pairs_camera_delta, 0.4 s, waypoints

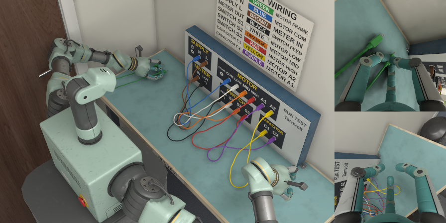R 384 228 1404, 56 23 79, -62 76 21, 29, tips 0 -23 146, 20 12 146, -20 11 146. L -29 -187 2040, 78 14 61, 50 -72 -48, 3, tips 0 5 142, 11 -2 144, -11 -3 144. Base. Camera 1411, -3 -67 -75

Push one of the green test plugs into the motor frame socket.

R: position x=+0 y=+0 z=+0 rotation rx=+0.0 ry=+0.0 rz=+0.0 grip=-1 thumb thumb_x=+0 thumb_y=+0 thumb_z=+0 index index_x=+0 index_y=+0 index_z=+0 middle middle_x=+1 middle_y=+0 middle_z=+0 | L: position x=-4 y=-10 z=-23 grip=+25 thumb thumb_x=+0 thumb_y=-17 thumb_z=-12 index index_x=-36 index_y=+14 index_z=-30 middle middle_x=+35 middle_y=+15 middle_z=-31 | base forward=+0 left=+0 turn_left=+0.0
